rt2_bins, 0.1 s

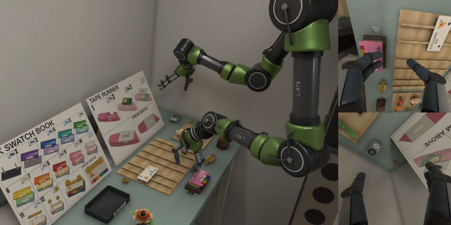R 616 -268 1032, 43 -4 -90, 53 82 22, 126, tips 0 -75 146, 12 74 147, -12 74 147. L 361 109 904, 8 -4 -100, 100 -1 8, 53, tips 0 35 145, 12 -35 146, -12 -35 147. Base. Camera -7 1119 1675, 37 -81 -46, -88 -46 9

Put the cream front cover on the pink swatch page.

0 128 128 128 128 128 128 0 128 128 128 128 128 128 128 128 128 147 135 128 128 131 129 148 128 128 128 128 128 128 128 128 128 128 128 128
